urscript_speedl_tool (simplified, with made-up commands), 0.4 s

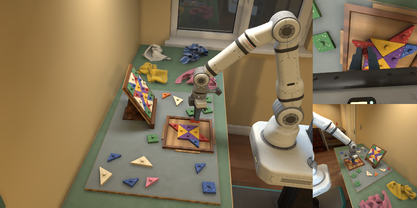R 207 846 1084, 0 100 0, 13 0 -99, 12. Base. Camera 925, 1 58 81, 100 -2 0

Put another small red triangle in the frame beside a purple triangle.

speedl(in_tool([0.011, -0.022, 0.018, -0.02, -0.01, -0.03]), a=5)
rq_move(237)
set_base([0.000, 0.000, 0.000])
